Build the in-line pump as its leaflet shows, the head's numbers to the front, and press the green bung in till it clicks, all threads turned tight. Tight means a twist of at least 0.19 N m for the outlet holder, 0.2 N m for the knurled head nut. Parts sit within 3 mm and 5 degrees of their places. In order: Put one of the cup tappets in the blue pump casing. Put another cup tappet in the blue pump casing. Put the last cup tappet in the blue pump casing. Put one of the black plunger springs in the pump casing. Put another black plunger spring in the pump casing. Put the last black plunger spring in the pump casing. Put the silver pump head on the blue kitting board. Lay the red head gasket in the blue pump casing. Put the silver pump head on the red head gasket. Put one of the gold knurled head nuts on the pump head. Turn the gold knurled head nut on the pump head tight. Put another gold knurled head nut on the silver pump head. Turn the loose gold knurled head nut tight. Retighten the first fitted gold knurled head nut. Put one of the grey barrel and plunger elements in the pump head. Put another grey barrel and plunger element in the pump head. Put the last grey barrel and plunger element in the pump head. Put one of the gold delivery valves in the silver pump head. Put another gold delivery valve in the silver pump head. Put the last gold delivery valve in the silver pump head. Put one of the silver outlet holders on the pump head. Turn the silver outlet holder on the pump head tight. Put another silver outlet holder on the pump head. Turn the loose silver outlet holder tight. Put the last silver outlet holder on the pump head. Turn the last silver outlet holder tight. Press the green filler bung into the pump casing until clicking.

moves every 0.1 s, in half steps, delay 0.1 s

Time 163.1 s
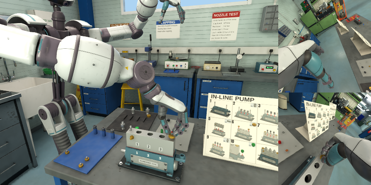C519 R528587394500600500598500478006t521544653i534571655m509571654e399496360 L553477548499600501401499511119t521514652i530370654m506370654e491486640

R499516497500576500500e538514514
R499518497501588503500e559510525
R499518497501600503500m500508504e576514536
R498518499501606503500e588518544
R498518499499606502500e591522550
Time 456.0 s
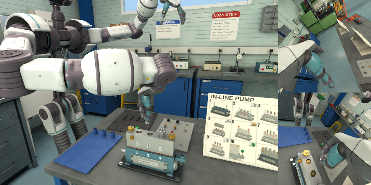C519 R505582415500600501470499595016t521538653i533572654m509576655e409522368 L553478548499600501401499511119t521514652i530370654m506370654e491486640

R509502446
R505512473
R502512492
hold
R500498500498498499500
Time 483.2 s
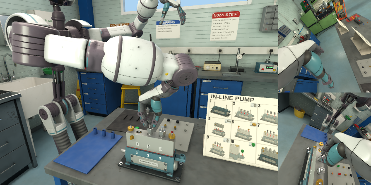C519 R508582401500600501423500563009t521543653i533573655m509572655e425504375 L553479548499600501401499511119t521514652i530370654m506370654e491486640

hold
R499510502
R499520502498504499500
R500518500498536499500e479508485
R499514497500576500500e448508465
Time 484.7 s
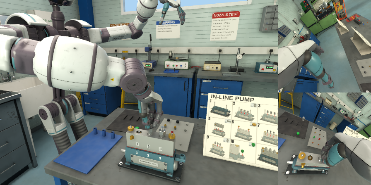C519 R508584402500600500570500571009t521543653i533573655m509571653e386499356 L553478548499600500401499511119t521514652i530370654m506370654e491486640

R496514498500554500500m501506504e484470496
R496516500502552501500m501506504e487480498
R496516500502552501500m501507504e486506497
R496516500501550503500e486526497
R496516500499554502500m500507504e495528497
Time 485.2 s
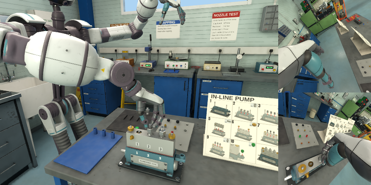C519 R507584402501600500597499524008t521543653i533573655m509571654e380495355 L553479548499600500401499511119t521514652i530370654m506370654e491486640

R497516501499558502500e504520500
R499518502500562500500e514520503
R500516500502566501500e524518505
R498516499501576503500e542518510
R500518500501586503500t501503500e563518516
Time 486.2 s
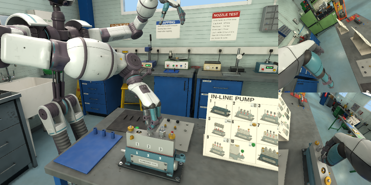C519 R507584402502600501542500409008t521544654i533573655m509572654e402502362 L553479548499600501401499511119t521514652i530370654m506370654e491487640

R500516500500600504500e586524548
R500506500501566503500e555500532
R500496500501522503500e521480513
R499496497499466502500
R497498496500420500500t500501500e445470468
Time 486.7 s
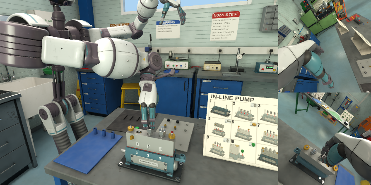C519 R508583402500600500476500403008t522545653i533573655m509574656e418503371 L554479548499600501401499511119t521514652i530370654m506370654e491486640

R495500497500400500500m499496498
R494500499500396500500m499495497
R496502498501396498500t500501500m500495497
R499504497503396499500t499500500
R499504497503400499500m500499499e402494468
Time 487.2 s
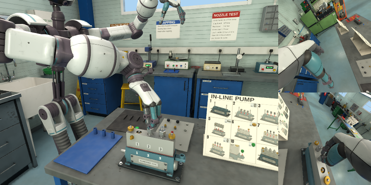C519 R507583402499600499565500424008t522545653i533573655m509573655e394498359 L553478548500600500401500511119t521514652i530370654m506370654e491486640

R499502497504404497500
R499500497504414497500
R497502496504428497500e456488489
R499502497503434499500
R501500498503438499500
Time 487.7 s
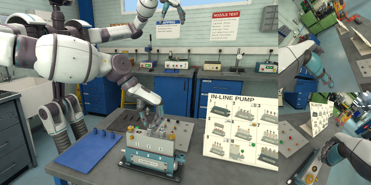C519 R507583402499600499599501487008t521544653i533573655m509572654e382496355 L553478548500600500401499511119t521514652i530370654m506370654e491486640

R503498499503442499500t500499500
R501500498503446499500
R499500497503448499500e508500502
R501502498502448501500e514502503
R504500497502446501500
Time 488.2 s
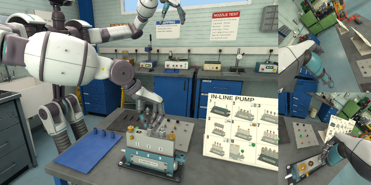C519 R507583402500600499590500543009t521543653i533573655m509572654e381494355 L553478548500600501401499511119t521514652i530370654m506370654e491486640

R503500499502442501500
R501500498502442501500e529530508
R501502498502434501500
R502500501502422501500e563526518
R500504500501412503500
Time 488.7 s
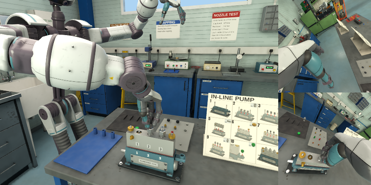C519 R507582401501600499558500581009t521543653i533573655m509572654e387500357 L553478548500600501401500511119t521514652i530370654m506370654e491486640

R504500500501404503500e597518535
R504500502500398504500
R504500502498396504500e609504550
R501502503498396504500
R501498503498394504500e596494555
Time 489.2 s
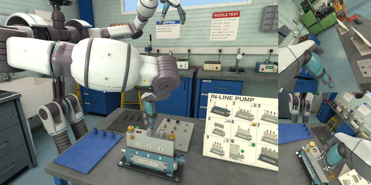C519 R507583401502600501473500596009t521543653i533573655m509572654e411505366 L554479548499600501401499511119t521514652i530370654m506370654e491486640

R501498503498410504500
R502498501496452503500
R500502500496486503500
hold
hold
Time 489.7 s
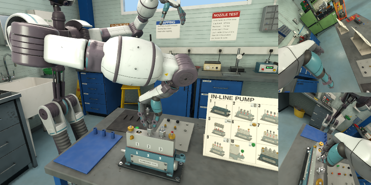C519 R508582402501600501423500564009t521543653i533573655m509572654e425504375 L554479548499600501401499511119t521514652i530370654m506370654e491486640

hold
R500512500
R500520500500506500500
R500518500500542500500e475508483
R499512497500582500500t500501500e442506464
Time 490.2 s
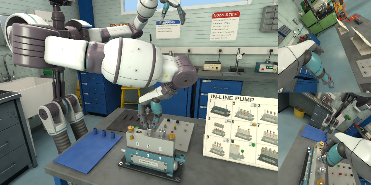C519 R508584401500600500424500565009t521543653i533573655m509571653e425505375 L553479548499600501401499511119t521514652i530370654m506370654e491486640

R497512496500602500500m500503503e417508451
R498512495500606500500e404504447
R497512496501606498500m500504504e396500448
R497512496501604498500t500502500e394494453
R497512496501598498500t500502499m501506504e403488462
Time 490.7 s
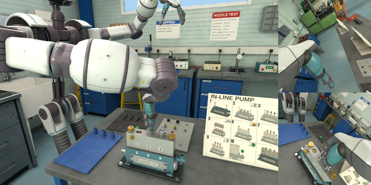C519 R508584402500600499501501600008t521542654i533573655m509569653e405505363 L553479548499600501401499511119t521514652i530370654m506370654e491487640

R497514496503592499500t500503499e416482471
R497514496503580499500m501507504e432478479
R496514498501566498500t501503499e449476486
R496514498501560498500m501507504e464472491
R496514498500558500500m501508505
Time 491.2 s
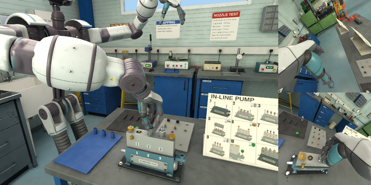C519 R507584402500600499575500566008t521543653i533573655m509570653e384497356 L553479548499600501401499511119t521514652i530370654m506370654e491487640

R498514499502554501500
R497516501502552501500t500503500m500508505
R497516501500550500500e484510496
R496516500499550502500m500509505e487530495
R496516498501556503500
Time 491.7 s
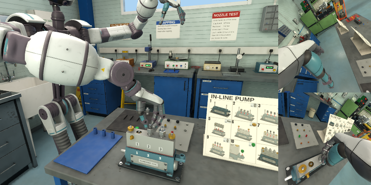C519 R507584402501600500597500523008t521544654i533573655m509571654e380495355 L553479548499600501401499511119t521514652i530370654m506370654e491486640

R498518499502560501500t501502499
R500518500500562500500
R500518500500568500500
R500516500501578503500m501509505e548516511
R500518500501588503500t501502500e567512518
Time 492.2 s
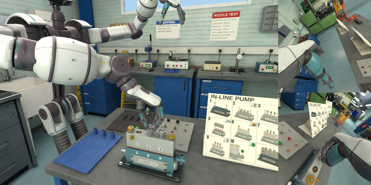C519 R507584402501600500594499465008t521544653i533573655m509572654e385499356 L553478548499600501401499511119t521514652i530370654m506370654e491487640

R500518500501598503500e585514527
R500518500501604503500t501501500e597518533
R501518498501604503500m501508504e603524541
R501518498501604503500e601528544
R501518498500606504500e595532548
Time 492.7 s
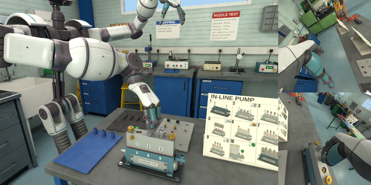C519 R507584402501600501538500408008t522544653i533573655m509572655e403502362 L553479548499600501401499511119t521514652i530370654m506370654e491486640

R500516500500596504500m500508503e582520546
R500506500498558504500e550496530
R498496499499510502500e514478507
R496496498499456502500t500500499
R496498498500416500500t499499500m500502501e437470464
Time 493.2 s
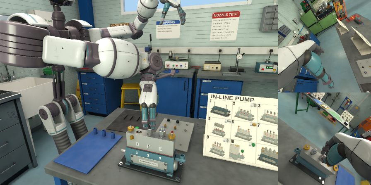C519 R508583402500600500482500402011t522545653i533573655m509579657e417502369 L554479548499600501401499511119t521514652i530370654m506370654e491487640

R495498497500398500500m500494498
R494500499502396501500m500493497
R498504499503396499500
R499504497503396499500
R499502497501400498500e403494469
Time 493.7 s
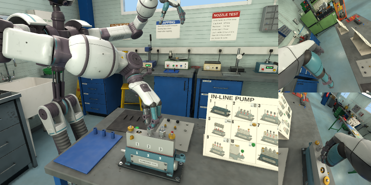C519 R507583402498600499568500427009t521543653i533573655m509573655e393498358 L553478548500600500401500511119t521514652i530370654m506370654e491486640

R498500499504406497500
R498500499504418497500e438488485
R499502497504430497500
R501502498504436500500
R502502496504440500500
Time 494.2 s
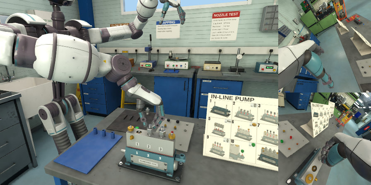C519 R507583402499600498599501489009t521543653i533573655m509573655e382496355 L553478548500600500401499511119t521514652i530370654m506370654e491486640

R501500498503444499500e496488500
R499500497503448499500
R501498498503448499500
R501502498502448501500e514508503
R503502499502446501500
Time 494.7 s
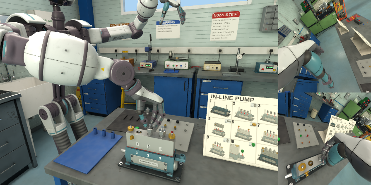C519 R507583401500600499590501544009t521543653i533573655m509573655e382494355 L553478548499600501401499511119t521514652i530370654m506370654e491486640

R503500499502442501500
R500502500502440501500e530530506
R501500498502432501500
R503500499502422501500
R502500501501412503500e582524528
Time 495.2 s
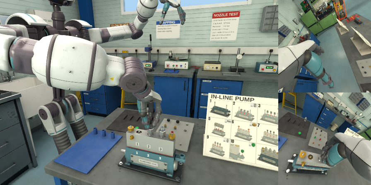C519 R507583401501600499550500586009t521543653i533573655m509573655e391503358 L553478548499600501401499511119t521514652i530370654m506370654e491486640

R504500502501402503500
R504500502501398503500e607508545
R502504501498396504500
R504500502496396503500e603498554
R503500504498396504500
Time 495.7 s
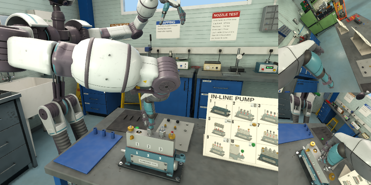C519 R507583401502600501462500592009t521543653i533573655m509573655e416505369 L554479548499600501401499511119t521514652i530370654m506370654e491486640

R501498503497414505500e573490546
R499500502496456504500
R500498500496488503500
hold
hold
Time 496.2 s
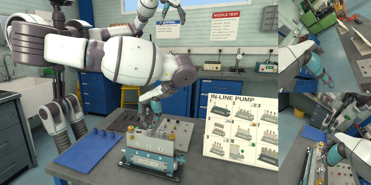C519 R508583401500600500423500564009t521543653i533573655m509573655e425504375 L554479548499600501401499511119t521514652i530370654m506370654e491486640

hold
R500514500
R500522500500506500500
R500518500500542500500
R501512498500582500500e442510464
